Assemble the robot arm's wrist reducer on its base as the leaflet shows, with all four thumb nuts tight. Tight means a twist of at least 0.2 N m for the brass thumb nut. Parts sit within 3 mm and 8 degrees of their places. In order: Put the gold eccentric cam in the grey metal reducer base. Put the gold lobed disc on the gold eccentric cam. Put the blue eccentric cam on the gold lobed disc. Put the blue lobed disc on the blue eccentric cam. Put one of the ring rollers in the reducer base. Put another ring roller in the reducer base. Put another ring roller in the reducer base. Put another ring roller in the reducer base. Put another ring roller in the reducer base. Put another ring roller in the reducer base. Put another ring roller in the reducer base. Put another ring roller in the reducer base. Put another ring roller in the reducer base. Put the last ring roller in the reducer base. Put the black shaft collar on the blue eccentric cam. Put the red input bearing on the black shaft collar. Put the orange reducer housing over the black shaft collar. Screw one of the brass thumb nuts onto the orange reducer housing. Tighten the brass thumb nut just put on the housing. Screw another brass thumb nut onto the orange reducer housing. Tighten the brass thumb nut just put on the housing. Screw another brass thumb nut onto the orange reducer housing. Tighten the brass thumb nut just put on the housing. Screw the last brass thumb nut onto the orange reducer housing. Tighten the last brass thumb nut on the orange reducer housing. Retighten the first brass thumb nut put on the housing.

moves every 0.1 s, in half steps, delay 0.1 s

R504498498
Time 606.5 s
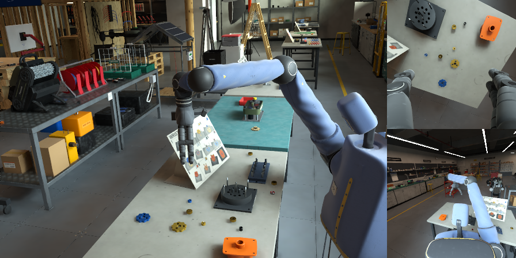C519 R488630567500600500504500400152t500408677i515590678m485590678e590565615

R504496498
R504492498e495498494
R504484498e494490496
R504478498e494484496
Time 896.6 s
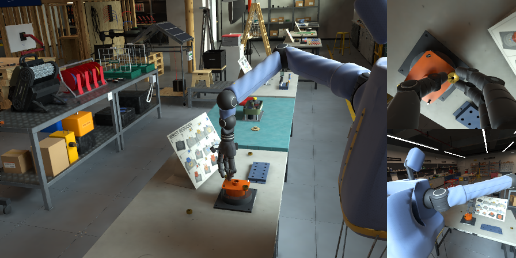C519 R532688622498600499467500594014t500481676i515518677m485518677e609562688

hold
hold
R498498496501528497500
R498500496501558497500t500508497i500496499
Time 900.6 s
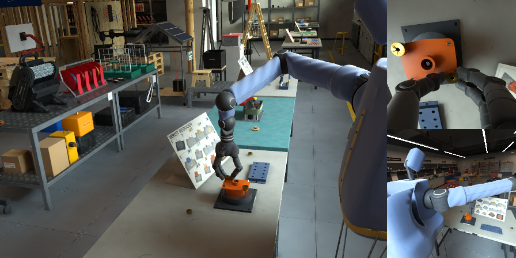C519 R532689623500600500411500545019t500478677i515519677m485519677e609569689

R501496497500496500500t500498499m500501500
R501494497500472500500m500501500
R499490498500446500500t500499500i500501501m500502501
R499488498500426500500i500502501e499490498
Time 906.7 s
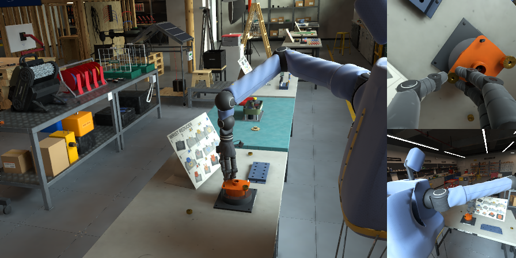C519 R531689624500600500522500402014t500481676i515517677m485518678e609566688

R500496496501594502500
R500496496501594502500
R498496496500594500500e507510505
R498496496500594500500
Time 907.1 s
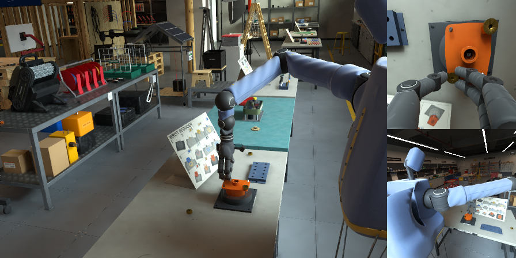C519 R532689624500600500462500408014t500480676i515516677m485518678e609569689

R498496496501594502500
R498496496501594502500e506508504
R498496496501594502500
R498496496501594502500
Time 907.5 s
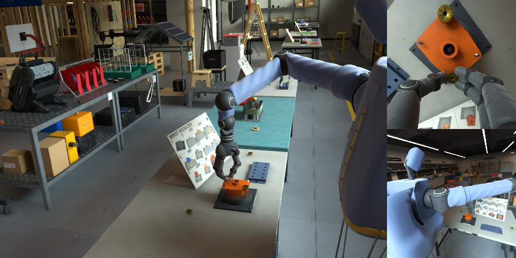C519 R532689623501600500408501462014t500480676i515516677m485517678e609570689

R498496496500592500500e503504501
R499496498500580500500e499478498
R499494498501568502500t500506498i500497499m500496498
R499494498501542502500t500502499i500499499m500499499e502492499
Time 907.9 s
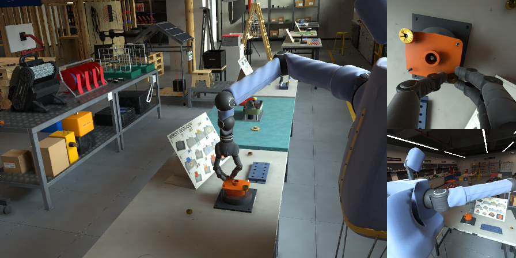C519 R532689623501600500404501527014t500480676i515516677m485517678e609570689

R501496497500516500500t500499500i500501500m500501500
Rt500498500i500503500m500502500
Rt500497500i500504500m500503500
Rt500497500i500504500m500504500
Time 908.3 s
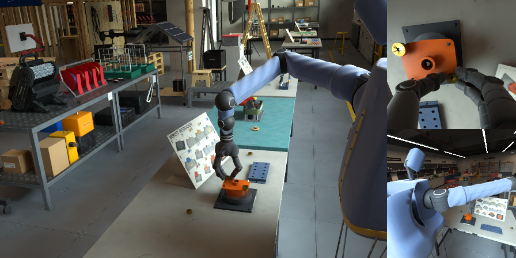C519 R532689623501600500411501545018t500478677i515517677m485519678e609568689

Rm500503500
R501496497500496500500i500503501m500503500
R502494499500474500500i500503501
R502490499500446500500
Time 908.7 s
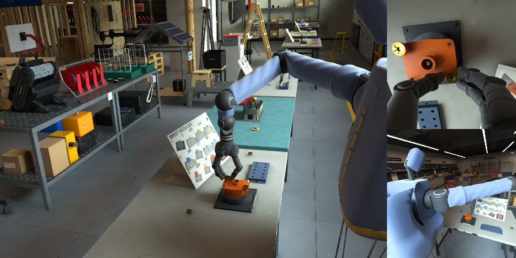C519 R532689623501600500410501543024t500475677i515521677m485522678e609568689

R502488499500424500500e505490502
R502490499500414500500i500501500e502488499
R502492499500408500500i500501500e502490499
R502494499500406500500e502494499
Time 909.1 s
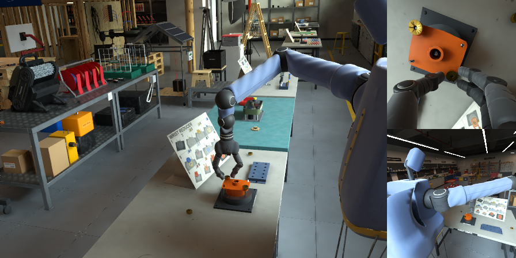C519 R532687623500600500400500494026t500475677i515523678m485523678e609566689

R500494500500406500500
R500496500500408500500e499494498
R499498498500406500500
R499498498500406500500e500494500
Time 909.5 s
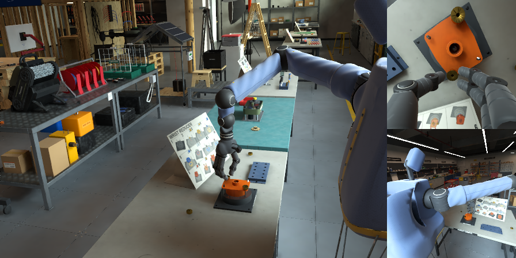C519 R532687624500600500427500431026t500475677i515523678m485523678e609564688

R499498498500406500500
R499496498500406500500e499490498
R501498497500408500500
R500496496500406500500
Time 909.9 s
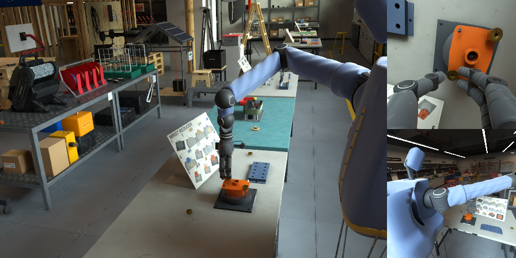C519 R531687624501600500489500401026t500475677i515523678m485523678e608562688

R500496496500406500500e496492497
R499496498501406502500
R499496498501406502500e498488496
R500498496500406500500
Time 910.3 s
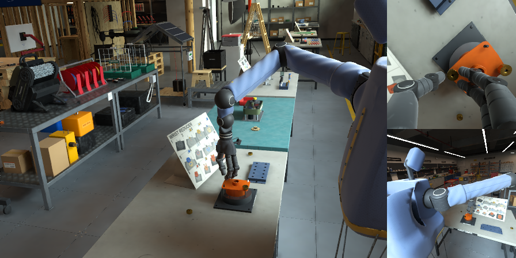C519 R531687624501600500548499412026t500475677i515523678m485523678e608560687

R500496496500406500500
R502498495502408499500e496488497
R502498495500406500500
R502496495500406500500
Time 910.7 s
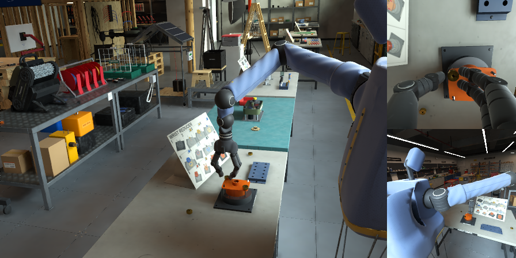C519 R530687624500600500593500463026t500475677i515523678m485523678e606557686

R503496496500406500500e499492498
R500496496500406500500
R500496496500406500500e496488496
R503498496500406500500
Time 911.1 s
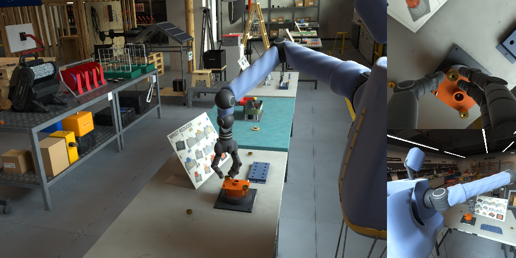C519 R530686623500600500592500540026t500475677i515523678m485523678e605554685

R503498496500406500500
R504500496500408500500e498490496
R503502496500408500500
R503502496500408500500
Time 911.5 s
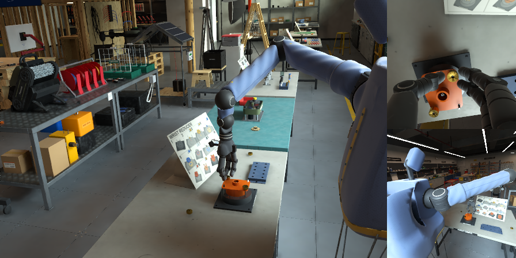C519 R531687623500600500544500590026t500475677i515524678m485523678e604552684

R504504498500418500500e506524508
R504504498500432500500t500504500i500496500m500496500
R504504498500458500500t500508500i500493500m500493500
R501498497500482500500t500503499i500498499m500498499
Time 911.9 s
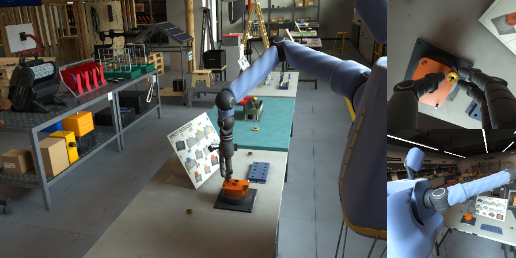C519 R531688623500600500485500599025t500475677i515523678m485523678e605554685

R501496497t500506498i500496499m500496499
Rt500508496i500495498m500494498
Rm500494498
Rt500509497i500495499m500493498
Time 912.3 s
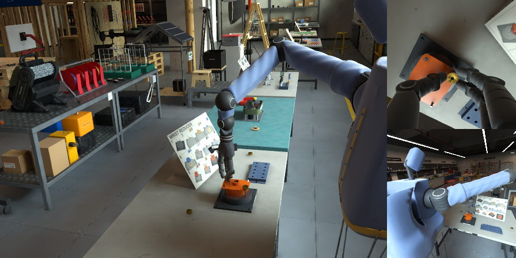C519 R531689622501600500477500597017t500479676i515518677m485519677e604554685

R502496499500506500500
R501496497500528500500
R499496498501554502500m500494498
R499496498501574502500
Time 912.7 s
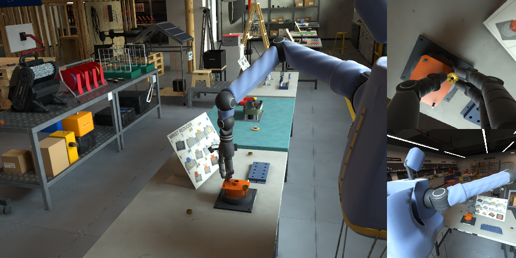C519 R531689622501600500486500599015t500480676i515516677m485519677e605554685

R499496498500586500500
R499496498500592500500e504516504
R499496498500596500500
R499496498500594500500e504512503
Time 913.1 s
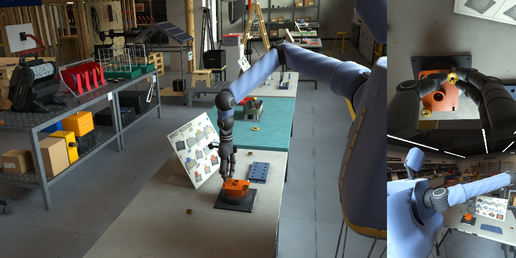C519 R531689623500600500546500589015t500480676i515516677m485519677e605557686

R499496498500592500500
R501496497501594502500
R502496499501594502500e506510504
R502496499500592500500i500495498m500492498
